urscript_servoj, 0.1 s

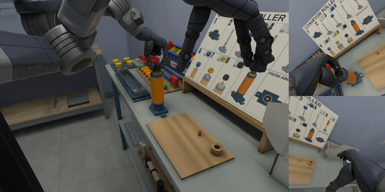R joints -65 82 50 100 -70 -98 -24, 490 -57 308, 0 0 -100, 100 0 0, 96, tips 15 -12 123, 21 106 124, 4 106 125, -13 107 122, -28 104 102. L joints 75 97 -83 131 64 -83 81, 401 273 198, 0 -1 -100, -92 -38 0, 24, tips 17 -27 125, 24 -66 126, 6 -67 126, -10 -40 66, -21 -39 59. Torso joints 602. Base. Camera 379 -351 412, -4 88 -48, 100 1 -7
servoj([-1.1324, 1.4397, 0.8720, 1.7471, -1.2212, -1.7030, -0.4190]) # right
rq_move(0) # right
set_thumb([0.015, -0.012, 0.123]) # right
set_index([0.021, 0.106, 0.124]) # right
set_middle([0.004, 0.106, 0.125]) # right
set_ring([-0.013, 0.107, 0.122]) # right
set_little([-0.028, 0.104, 0.102]) # right
servoj([1.3126, 1.6991, -1.4489, 2.2839, 1.1136, -1.4554, 1.4103]) # left
rq_move(190) # left
set_thumb([0.017, -0.027, 0.125]) # left
set_index([0.024, -0.066, 0.126]) # left
set_middle([0.006, -0.067, 0.126]) # left
set_ring([-0.010, -0.040, 0.066]) # left
set_little([-0.021, -0.039, 0.059]) # left
set_torso([0.602])
set_base([0.000, 0.000, 0.0000])

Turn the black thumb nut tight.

servoj([-1.1264, 1.4417, 0.8743, 1.7430, -1.2190, -1.7022, -0.4210]) # right
servoj([1.4877, 1.6642, -1.4413, 2.2482, 1.2553, -1.1616, 0.8616]) # left
rq_move(234) # left
set_thumb([0.015, -0.041, 0.121]) # left
set_index([0.023, -0.060, 0.124]) # left
set_middle([0.006, -0.060, 0.123]) # left
set_ring([-0.010, -0.040, 0.063]) # left
set_little([-0.021, -0.039, 0.056]) # left
set_torso([0.601])
